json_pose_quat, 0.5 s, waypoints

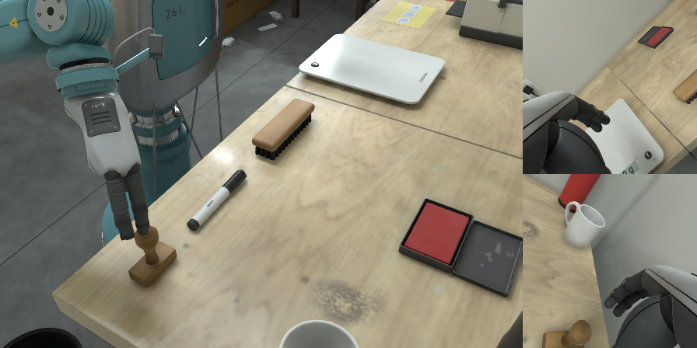R 496 -522 118, 0 0 -100, 77 -64 0, 65, tips 15 7 125, 22 86 126, 4 86 126. L 370 42 217, 0 0 -100, -100 0 0, 96, tips 15 12 123, 21 -106 124, 4 -106 125. Camera 859 -797 536, -41 63 -66, 85 53 -1
{"right": {"position": [0.496, -0.522, 0.118], "rotation": [0.000, -0.906, -0.424, -0.001], "gripper": 0.065, "thumb": [0.015, 0.007, 0.125], "index": [0.022, 0.086, 0.126], "middle": [0.004, 0.086, 0.126]}, "left": {"position": [0.370, 0.042, 0.217], "rotation": [0.000, 0.707, -0.707, 0.000], "gripper": 0.096, "thumb": [0.015, 0.012, 0.123], "index": [0.021, -0.106, 0.124], "middle": [0.004, -0.106, 0.125]}}

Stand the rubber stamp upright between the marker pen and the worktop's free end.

{"right": {"position": [0.471, -0.522, 0.141], "rotation": [0.001, -0.906, -0.424, 0.000], "thumb": [0.015, 0.006, 0.125]}}
